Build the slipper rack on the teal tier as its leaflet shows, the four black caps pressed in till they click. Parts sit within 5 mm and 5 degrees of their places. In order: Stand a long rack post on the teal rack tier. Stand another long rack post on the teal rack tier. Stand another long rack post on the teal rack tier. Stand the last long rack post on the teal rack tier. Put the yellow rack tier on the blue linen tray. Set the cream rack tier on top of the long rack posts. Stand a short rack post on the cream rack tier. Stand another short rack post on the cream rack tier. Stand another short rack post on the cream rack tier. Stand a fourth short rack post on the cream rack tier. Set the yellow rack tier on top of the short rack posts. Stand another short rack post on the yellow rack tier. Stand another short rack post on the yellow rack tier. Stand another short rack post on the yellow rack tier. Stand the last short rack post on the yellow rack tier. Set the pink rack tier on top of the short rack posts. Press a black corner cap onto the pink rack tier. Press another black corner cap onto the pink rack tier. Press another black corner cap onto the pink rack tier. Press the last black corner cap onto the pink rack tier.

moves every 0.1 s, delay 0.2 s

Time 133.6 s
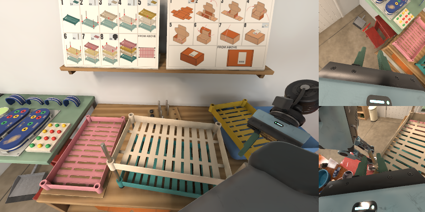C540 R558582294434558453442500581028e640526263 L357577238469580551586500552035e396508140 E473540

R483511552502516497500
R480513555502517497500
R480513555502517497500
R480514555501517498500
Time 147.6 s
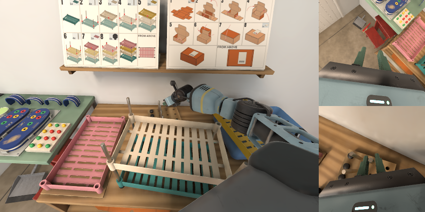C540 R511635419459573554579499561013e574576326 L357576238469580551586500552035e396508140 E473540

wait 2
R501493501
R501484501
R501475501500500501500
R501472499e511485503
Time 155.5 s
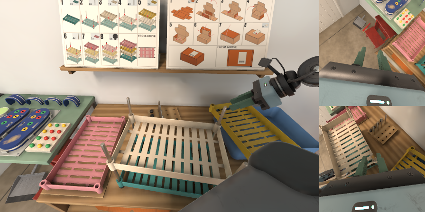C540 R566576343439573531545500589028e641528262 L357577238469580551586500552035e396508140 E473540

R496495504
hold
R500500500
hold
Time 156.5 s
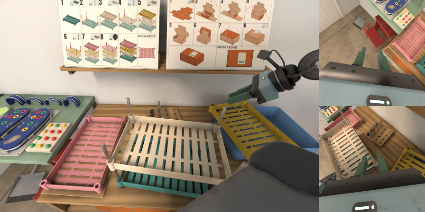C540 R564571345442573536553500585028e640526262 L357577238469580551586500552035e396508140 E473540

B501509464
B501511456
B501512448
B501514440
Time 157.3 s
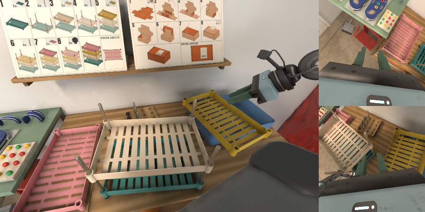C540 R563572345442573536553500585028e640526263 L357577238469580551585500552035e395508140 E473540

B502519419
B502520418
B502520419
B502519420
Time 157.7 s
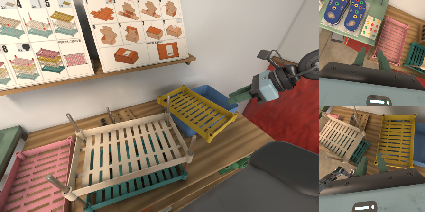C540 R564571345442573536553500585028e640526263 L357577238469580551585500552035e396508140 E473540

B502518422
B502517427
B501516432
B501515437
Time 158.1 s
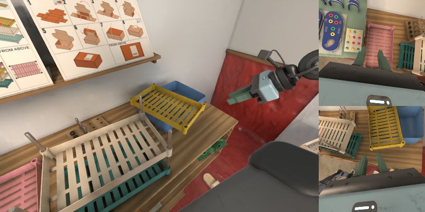C540 R564571345442573536553500585028e640526263 L357577238469580551585500552035e396508140 E473540

B501514444
B501512452
B501510460
B501507468
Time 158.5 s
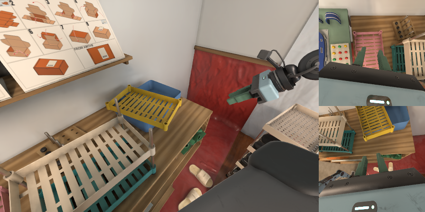C540 R564571345442573536553500585028e640526263 L357577238469580551585500552035e396508140 E473540

B500505477
B500503487
hold
hold
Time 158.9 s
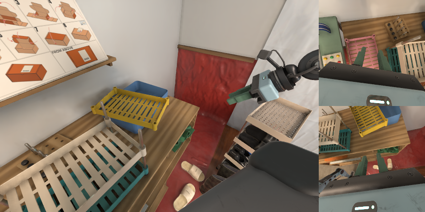C540 R564571345442573536553500585028e640526263 L357577238469580551585500552035e396508140 E473540

hold
hold
hold
hold
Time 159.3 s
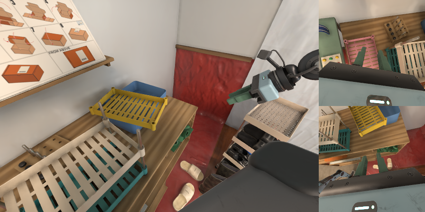C540 R564571345442573536553500585028e640526263 L357577238469580551586500552035e396508140 E473540

E514502
E541506
E575510
E604515
E619517
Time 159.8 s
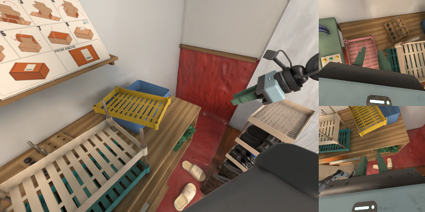C540 R570571342444573539557500582028e642526255 L358577246472580553588500547035e391508146 E476541

E616517
E596513
E561508
hold
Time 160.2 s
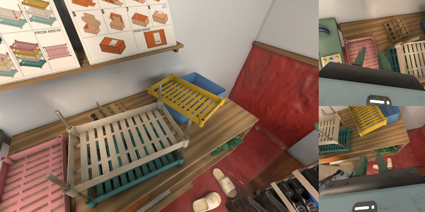C544 R613570299467573560588500548028e639524190 L381575308498580560600500503035e365507204 E503544

hold
hold
hold
hold
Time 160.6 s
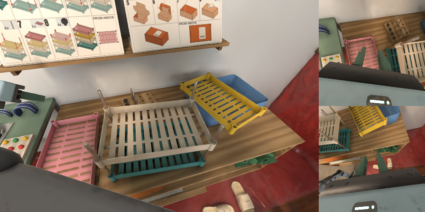C546 R625569275481573566596500529028e627524162 L400575332511580559598500482035e363506233 E515546

hold
R495503507499499500500
R490507516
R483511528498498500500
R478514536497497499496
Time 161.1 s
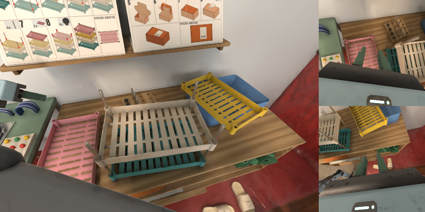C546 R624570276480573565596500529028e628524163 L400575332511580559598500482035e363506234 E515546

R475516541497497499500
R474516543498497499500
R474516543498497499500
R474516543498497499500
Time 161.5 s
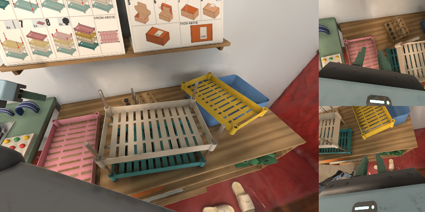C546 R614576292478576561594500533024e637533179 L400575332511580559598500482035e363506234 E515546

R474516543498498499500e498550563
R473516543498498498500e492539561
R473516543498497498500e487531559
R473516542498497499500e484525555
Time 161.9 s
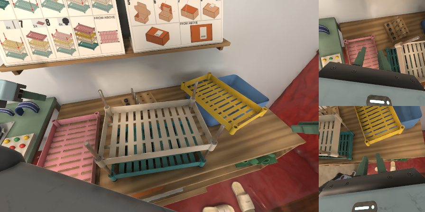C546 R603583311477578558593500536024e641558205 L400575332511580559598500482035e363506234 E515546

R473516542498497499500
R474516542498498499500
R474516543498498499500
R473516543498497498500
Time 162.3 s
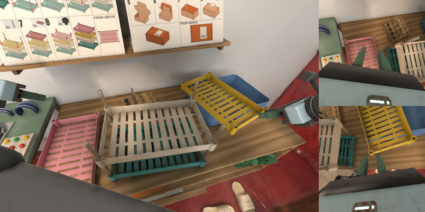C546 R592590329476581554591500541024e635569229 L400575332511580559598500482035e363506233 E515546

R474516542498497498500
R474516541498498499500
R474516542498498499500
R474516543498498498500
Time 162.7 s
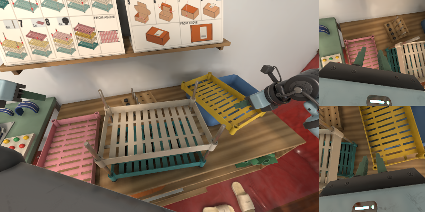C546 R581597348475583550590500544024e623573249 L400575332511580559598500482035e363506233 E515546

R474516543498498499500
R475516542499498499500
R477517539499498499500
R480518535499498499500
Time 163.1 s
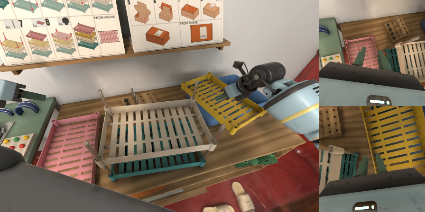C546 R569604366475586545588501547024e607573267 L400575332511580559598500482035e363506233 E515546

R486518525
R492516515
R498510507
hold
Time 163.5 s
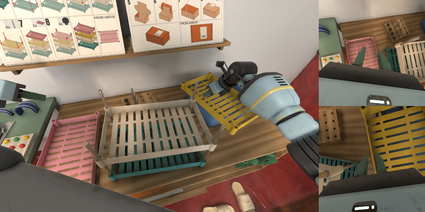C546 R561612379475587543587500549024e589569279 L400575332511580559598500482035e363506233 E515546

hold
hold
R500508500
R500517500
R500524500
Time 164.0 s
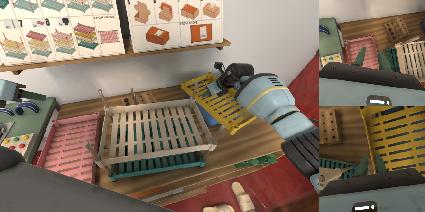C546 R561613380475586544587500549024e586569280 L400575332511580559598500482035e363506233 E515546

R501525500
R501523500
R500517500
R499510500
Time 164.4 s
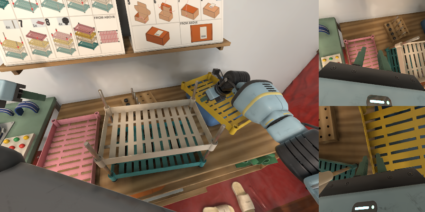C546 R561622380475586544587500549024e584572279 L400575332511580559598500482035e363506233 E515546

R500504500
R501500500500500499500
hold
hold
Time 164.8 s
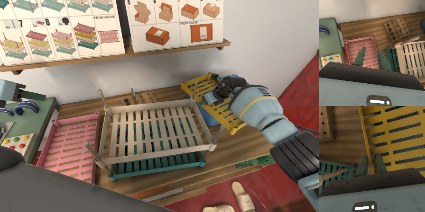C546 R561627380475586544587500549024e582573279 L400575332511580559598500482035e363506233 E515546

R500500500500500500476
hold
hold
hold
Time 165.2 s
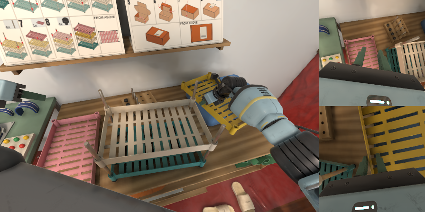C546 R561627380476587544587499549024e582573279 L400575332511580559598500482035e363506233 E515546

hold
hold
R501496500
R501491500499500501500
R500485501
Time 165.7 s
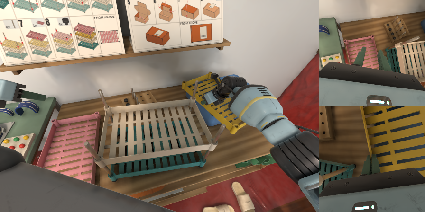C546 R561627380476587544587500549003e582573279 L400575332511580559598500482035e363506233 E515546

R500480500
R505475494501498498500
R511472487501496498500
R519469478501494499500
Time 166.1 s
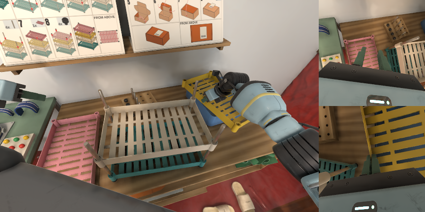C546 R561622380474587542587502549003e583571280 L400575332511580559598500481035e363506233 E515546

R524466471501492500500
R527466467500490500500
R527466466500489500500
R526466465500490500500
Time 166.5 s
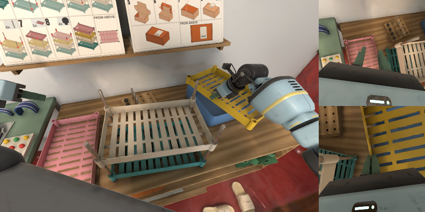C546 R568609371472587541583500556003e598570273 L400575332511580559598500481035e363506233 E515546

R525466464501490499500
R524466464501489499500
R522465464500489500500
R517465466500490500500
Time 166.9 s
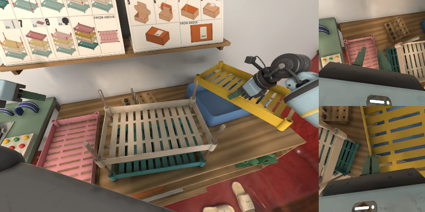C546 R579594356466587536573501568003e614567263 L400575332511580559598500481035e363506233 E515546

R511467467501491500500
R503468469501490500500
R495469471501489500500
R484472474501487499500
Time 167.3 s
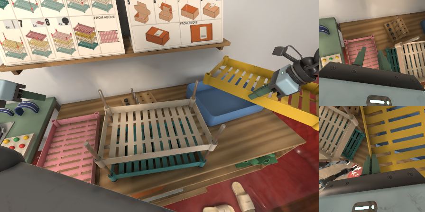C546 R586580341460587530562501578003e623563254 L400575332511580559598500481035e363506233 E515546

R475478476500486499500
R467483481500486500500
R463488484501485501500
R459493486501484500500
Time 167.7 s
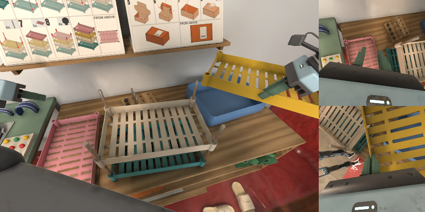C546 R580569329456587522547501588003e625559252 L400575332511580559598500482035e363506233 E515546

R456495487501484500500
R454497487501485500500
R454498488501486500500
R453499488501486500500
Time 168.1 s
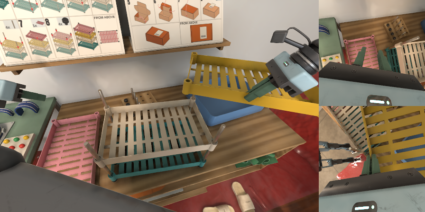C546 R563566322452587511525501597003e621559258 L400575332511580559598500482035e363506233 E515546

R453499487501487501500
R453500487501489501500
R453500486501490500500
R454499485502491500500e474503517
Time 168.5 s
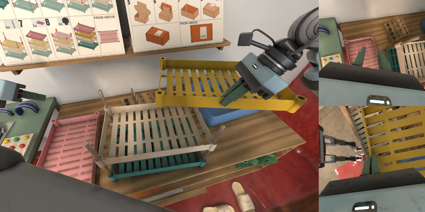C546 R543566317450587501504501600003e612560267 L400575332511580559598500482035e363506233 E515546

R454497485502493500500
R455498484501494501500
R455499483501495501500
R457499483
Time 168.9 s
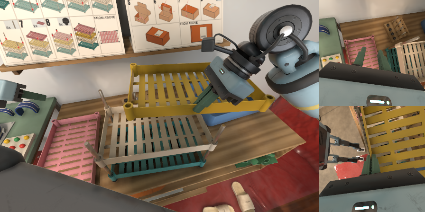C546 R522566311451587495491501600003e601561275 L400575332511580559598500482035e363506234 E515546

R460500483501498500500
R470503487
R481506492
R492504497
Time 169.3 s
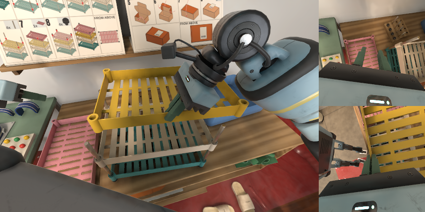C546 R504566303451587492486501599003e590560280 L400575332511580559598500482035e363506234 E515546

R498501499
hold
R500499500502500501500
hold
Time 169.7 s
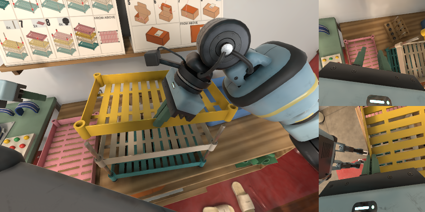C546 R498568301451587492485501599003e586561281 L400575332511580559598500482035e363506234 E515546

R501499500
hold
hold
hold
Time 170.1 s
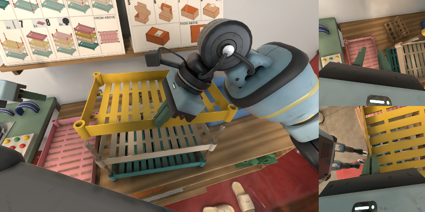C546 R498568301450586492485500599003e587561281 L400575332511580559598500482035e363506234 E515546

hold
R498503497502500500500
R497507493503500500500
R497508493
R498507495
R499505498501499500500
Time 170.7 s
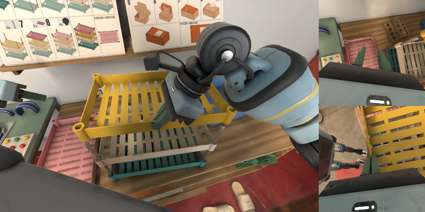C546 R498570300450587494485499599003e587562281 L400575332511580559598500482035e363506234 E515546

hold
hold
hold
hold
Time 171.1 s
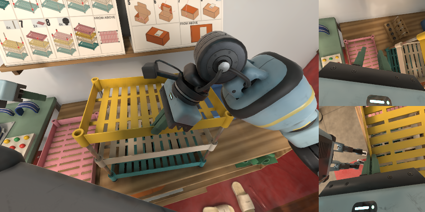C546 R497572299450587493485499599003e587564280 L400575332511580559598500482035e363506234 E515546

hold
R500498500
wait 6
R500501500
R500503500
R500504500
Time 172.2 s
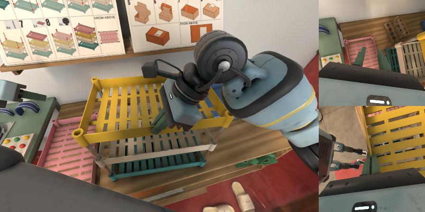C546 R497572298451587493485499599003e587564281 L400575332511580559598500482035e363506234 E515546

R500505501
R501505501502501500500
R501505500
R500505499501500500500
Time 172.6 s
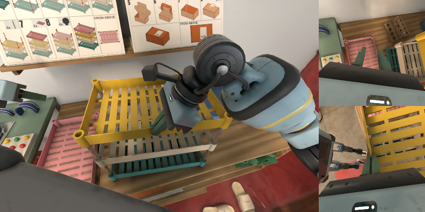C546 R497574299451587493485499599003e587565280 L400575332511580559598500482035e363506234 E515546

R500505500
R500505501
R500505501
R500505500
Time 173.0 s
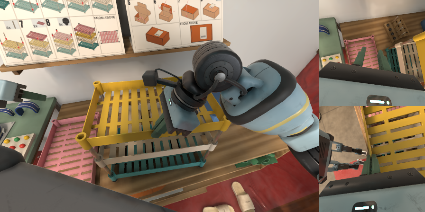C546 R497576298451587494485498599003e588566280 L400575332511580559598500482035e363506234 E515546

R500504500
R500503500
R500499500
hold
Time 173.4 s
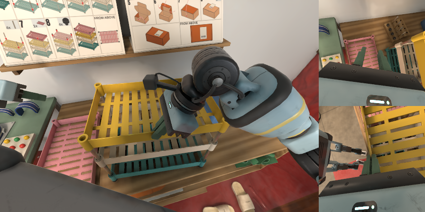C546 R497578299451587494485498599003e588567279 L400575332511580559598500482035e363506234 E515546

hold
hold
hold
hold
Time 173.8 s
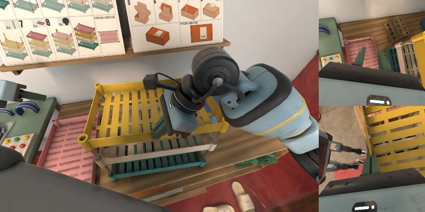C546 R497578299451587494485498599003e588567279 L400575332511580559598500481035e363506234 E515546

R500501500500500500521
R500499500 L501501501
R500491500 L504505505501503500500
R500481500499500499500 L508510510502507500500
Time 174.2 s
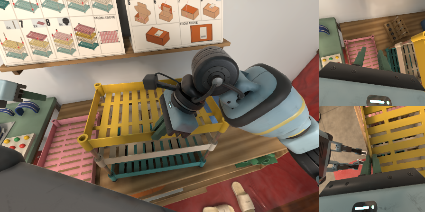C546 R497578299451587494485499599014e588567279 L400575332511580559598500482035e363506234 E515546

R500475500 L513516517504512499500
R500474500 L517521523506515498493
R503475499500502500500 L521524526506517498500
R508476496500504501500 L523525526506518498500
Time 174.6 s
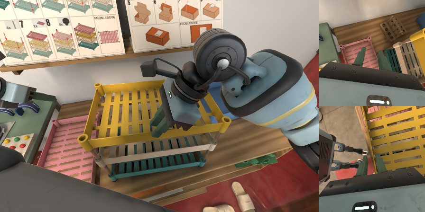C546 R497571299451587493485500599024e587563281 L403579337518578560596500472035e361511239 E515546

R521479490500508501500 L525526527506518497500
R533481485500513501500 L526527528506518496500
R541481481500516502500 L528526529505517496500
R544481480500517502500 L529527529505517497500
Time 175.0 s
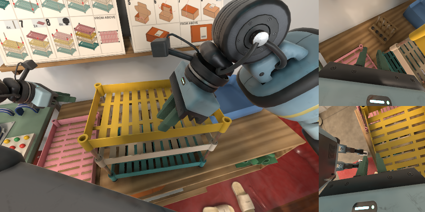C546 R503560295450587498494499600024e590557281 L415591349539571559583500445028e357525252 E515546

R544482479500518502500 L531527530505518497500
R544482479500518502500 L532526531504518497500
R545483478500516501500 L531524530503517497500
R545485477500515501500 L531523528502516497500
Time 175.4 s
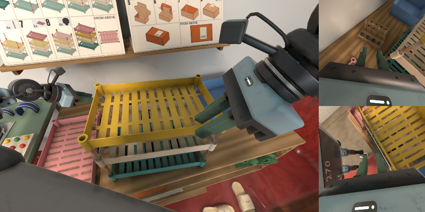C546 R522552286448585512521499598024e608555272 L428603362558564550566500424028e359548267 E515546

R543486477500515502500 L532522526502516498500
R540487479500515503500 L534521524502516498500
R531489484501512503500 L537519520502516498500
R521492490501508502500 L538517515501515498500
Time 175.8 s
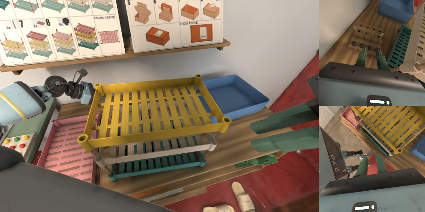C546 R541546277450583524543499590024e624551256 L442613374572560535545499411028e371569282 E515546

R510496495 L539516508501514499500
L540515503500513500500
L532513501500509500500
L522510501
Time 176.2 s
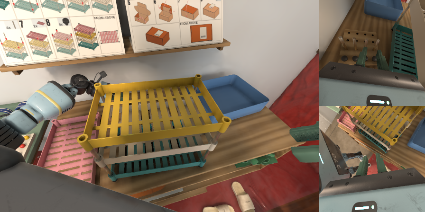C546 R548543273451582530552499586024e631550245 L459620379580557519523500403028e388581295 E515546

L511506500500501500500
hold
hold
hold
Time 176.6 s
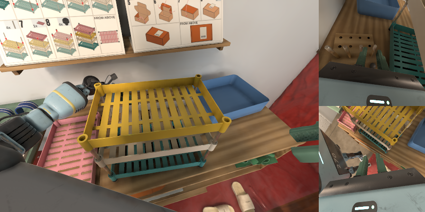C546 R548543273451582530551499586024e631550245 L467623380581557514517500401028e397584300 E515546

L502506497
L505511494501500501500
L509513495
L512512498
L516513501
